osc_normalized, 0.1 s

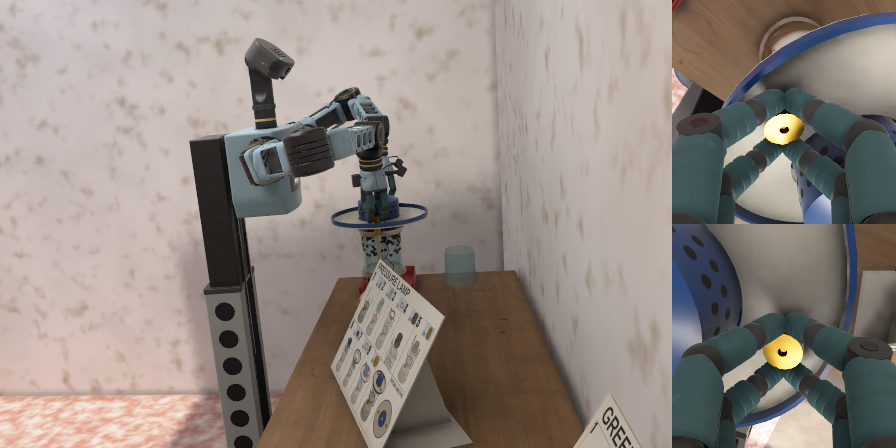R 340 -152 1087, 1 18 -98, 23 -96 -17, 0, tips 19 -6 131, 19 8 131, -19 6 131, -19 -7 131. L 358 46 1087, -2 -18 -98, 63 -77 13, 0, tips 19 7 131, 19 -6 131, -19 -8 131, -19 6 131. Base. Camera 342 -1699 1414, -7 97 -21, 99 5 -9

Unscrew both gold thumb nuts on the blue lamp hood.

[-0.004, 0.001, 0.001, -0.007, -0.063, 0.345, 1.00, 0.000, 0.000, 0.000, 0.000, 0.000, 0.000, 0.000, 0.000, 0.000, 0.000, 0.000, 0.000, -0.005, 0.000, -0.001, 0.007, 0.056, 0.343, 1.00, 0.000, 0.000, 0.000, 0.000, 0.000, 0.000, 0.000, 0.000, 0.000, 0.000, 0.000, 0.000, 0.000, 0.000, 0.000]
